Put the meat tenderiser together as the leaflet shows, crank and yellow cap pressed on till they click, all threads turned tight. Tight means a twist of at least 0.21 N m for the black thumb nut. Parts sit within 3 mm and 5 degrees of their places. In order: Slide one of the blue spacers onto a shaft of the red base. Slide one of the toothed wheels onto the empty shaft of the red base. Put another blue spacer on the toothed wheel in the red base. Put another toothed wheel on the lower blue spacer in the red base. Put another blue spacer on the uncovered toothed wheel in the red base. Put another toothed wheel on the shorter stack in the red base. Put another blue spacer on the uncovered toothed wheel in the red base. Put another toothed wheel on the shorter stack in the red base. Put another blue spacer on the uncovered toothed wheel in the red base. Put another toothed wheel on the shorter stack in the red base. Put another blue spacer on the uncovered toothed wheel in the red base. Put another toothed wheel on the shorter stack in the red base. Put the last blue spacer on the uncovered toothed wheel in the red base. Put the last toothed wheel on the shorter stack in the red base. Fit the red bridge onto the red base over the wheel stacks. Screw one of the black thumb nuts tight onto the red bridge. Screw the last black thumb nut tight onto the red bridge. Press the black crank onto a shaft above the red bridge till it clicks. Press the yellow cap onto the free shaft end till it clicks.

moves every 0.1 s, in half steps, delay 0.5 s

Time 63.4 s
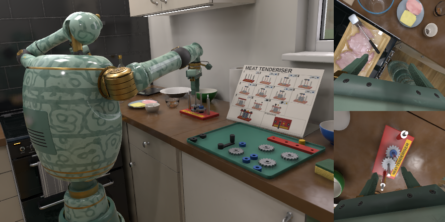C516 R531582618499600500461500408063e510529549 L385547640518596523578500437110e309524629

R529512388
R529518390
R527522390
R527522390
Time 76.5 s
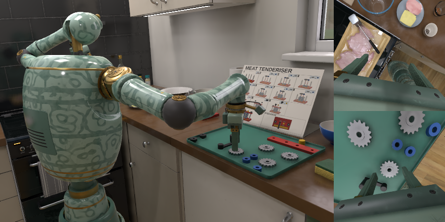C516 R552606486500600500469500405067e501557435 L385546640518596523578500437110e310524629

hold
hold
R500500500500500500483
hold
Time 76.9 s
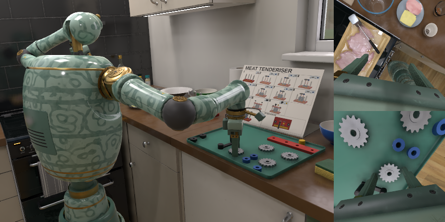C516 R552612486500600500468500405067e501557435 L385546640518596523578501437110e310524629

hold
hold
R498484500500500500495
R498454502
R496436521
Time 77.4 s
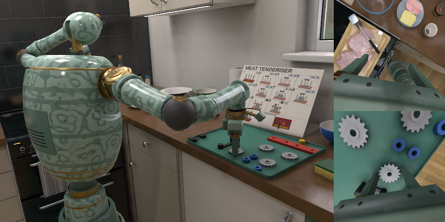C516 R552612486500600500468500405054e501557436 L385546640518596523578500437110e310524629

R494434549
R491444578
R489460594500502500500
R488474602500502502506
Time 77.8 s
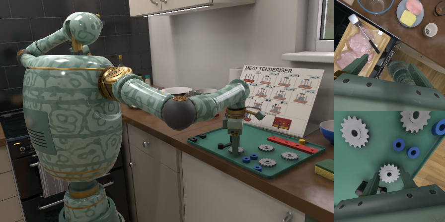C516 R552610486500600500468500405054e501557435 L385547639518596523578501437110e310524629

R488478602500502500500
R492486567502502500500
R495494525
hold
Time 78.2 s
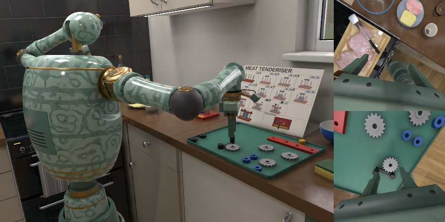C516 R551597498500600500468500405049e507552440 L385546640518596523578501437110e310524629

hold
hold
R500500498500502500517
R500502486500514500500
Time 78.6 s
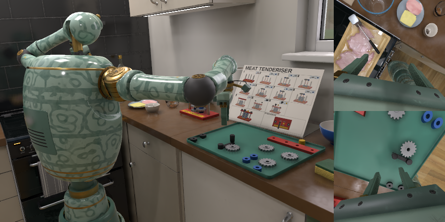C516 R549593516500600500467499406050e517546451 L385547640518596523578501437110e310524629

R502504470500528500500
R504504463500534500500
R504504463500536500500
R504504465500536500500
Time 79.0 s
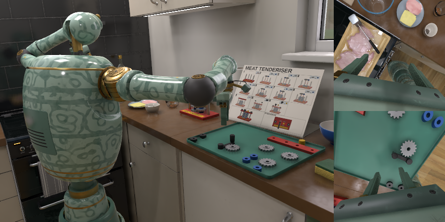C516 R549593515500600500467500406050e517546451 L385547640518596523578500437110e310524629

R504504463500536500500
R504504463500536500500
R504506463498536498500
R504510465498534498500
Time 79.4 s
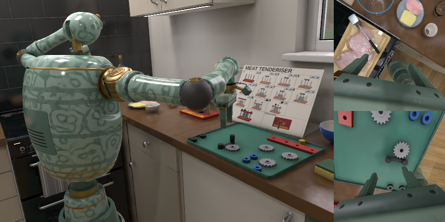C516 R549594509499600500448500414067e515547447 L385546639518596523578500437110e310524629

R502514468500532500500e480520484
R503522475500528500500
R502530484500522500500
R501522492
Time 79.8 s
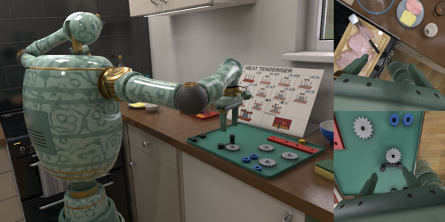C516 R550595501499600501427500432067e510549443 L385546639518596523578500437110e310524629

hold
hold
R498498498500500500500
R498502498
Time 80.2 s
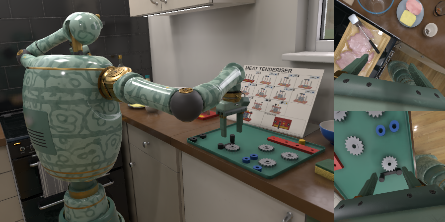C516 R551599496500600500414500450067e507553440 L385546639518596523578500437110e310524629

R500518498
R502536498
R502544498
R500542498
R500530498
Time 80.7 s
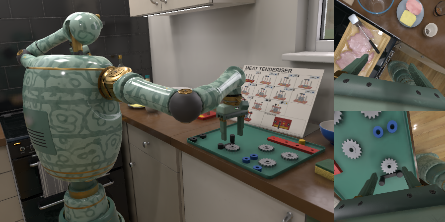C516 R551601495500600500412500452067e506553439 L385547640518596523578500437110e310524629

R500516498
hold
hold
R500500500500500500483
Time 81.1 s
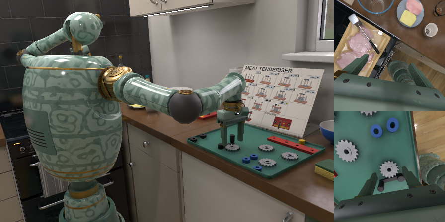C516 R551608494499600500412500452067e506554439 L385547640518596523578500437110e310524629

hold
hold
hold
R500494500
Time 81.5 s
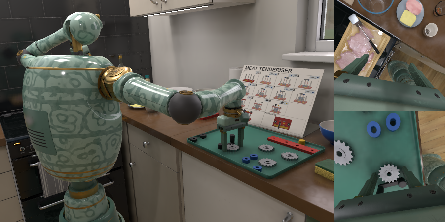C516 R551612494500600500412500452067e505554439 L385546640518596523578500437110e310524629

R500468500500500500494e500502500
R499438506e504496504
R496426531500494500500e520484516
R493430561500486500500e540472536
R490450586500484500500
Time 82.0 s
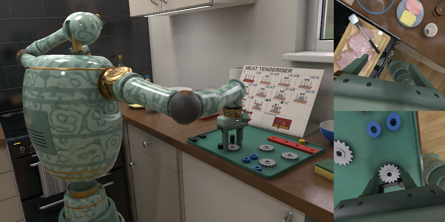C516 R551612494500600500412500452054e506554439 L385547640518596523578500437110e310524629

R488466602500484500500
R486474606500482500500
R486476606502482500500
R486476606502484500500
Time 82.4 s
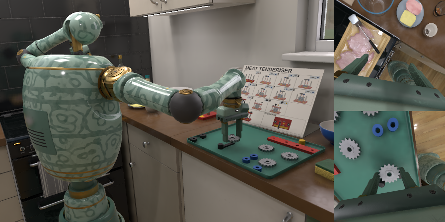C516 R551601497500600501413500451054e507553440 L385546639518596523578501437110e310524629

R486476606502484500500
R487476608502482500500e533460591
R487476608502482500500e527460593
R487476608502484500500e521466594
